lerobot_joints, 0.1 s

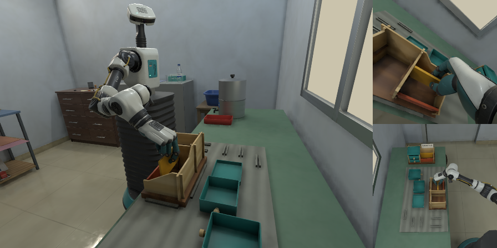R joints 28 49 79 62 -69 -17, 541 -515 119, 6 8 -100, 99 16 7, 1, tips 15 38 124, 24 54 126, 5 54 125, -10 38 59, -21 38 54. Torso joints 308. Base. Camera 863 -935 411, -48 81 -32, 87 49 -5
{"j1.pos": 28.1, "j2.pos": 49.5, "j3.pos": 79.3, "j4.pos": 61.9, "j5.pos": -68.9, "j6.pos": -16.9, "grip.pos": 1, "thumb_x.pos": 14.7, "thumb_y.pos": 38.2, "thumb_z.pos": 123.6, "index_x.pos": 24.4, "index_y.pos": 53.8, "index_z.pos": 125.7, "middle_x.pos": 5.4, "middle_y.pos": 54.4, "middle_z.pos": 124.9, "ring_x.pos": -9.6, "ring_y.pos": 37.6, "ring_z.pos": 59.0, "little_x.pos": -20.5, "little_y.pos": 37.8, "little_z.pos": 54.0, "t1.pos": 308.3, "forward.pos": 0.0, "left.pos": 0.0, "turn_left.pos": 0.0}

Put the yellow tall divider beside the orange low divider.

{"j1.pos": 28.1, "j2.pos": 49.5, "j3.pos": 79.3, "j4.pos": 61.8, "j5.pos": -69.0, "j6.pos": -16.9, "grip.pos": 0, "thumb_x.pos": 16.9, "thumb_y.pos": 55.6, "thumb_z.pos": 116.8, "index_x.pos": 22.0, "index_y.pos": 44.8, "index_z.pos": 122.3, "middle_x.pos": 5.1, "middle_y.pos": 46.6, "middle_z.pos": 121.0, "ring_x.pos": -9.8, "ring_y.pos": 37.5, "ring_z.pos": 58.4, "little_x.pos": -19.7, "little_y.pos": 37.8, "little_z.pos": 54.3, "t1.pos": 308.4, "forward.pos": -0.1, "left.pos": 0.1, "turn_left.pos": 0.0}
